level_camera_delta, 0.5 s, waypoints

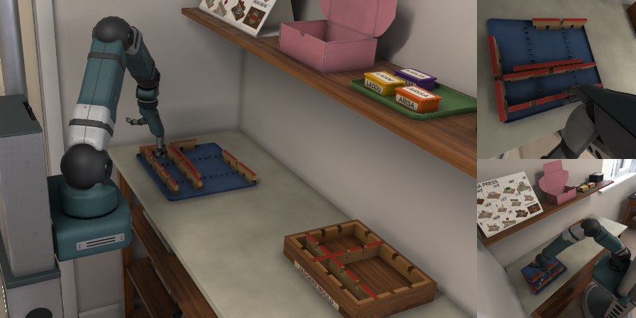R -277 799 1813, -52 80 29, 70 60 -39, 96, tips 15 -36 106, 26 132 109, 4 119 124. Base. Camera 908, 2 42 91, 100 -5 0

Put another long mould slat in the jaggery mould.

R499505499t500500500i501508493m500494501
